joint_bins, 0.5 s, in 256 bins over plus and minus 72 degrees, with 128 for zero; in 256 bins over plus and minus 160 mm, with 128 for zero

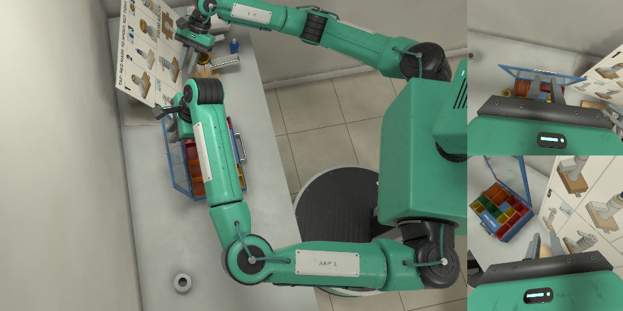R joints 54 36 -28 76 -95 87 -49, 734 -267 150, 22 67 -71, 95 -32 0, 21. L joints 98 11 -83 79 -112 99 86, 705 7 273, 43 18 -88, 36 -93 -1, 21. Torso joints 577. Base. Camera 483 397 1296, 5 -33 -94, -99 -15 0

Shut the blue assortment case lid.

128 128 128 128 128 128 128 48 127 128 127 128 127 127 128 131 128 128 128 128
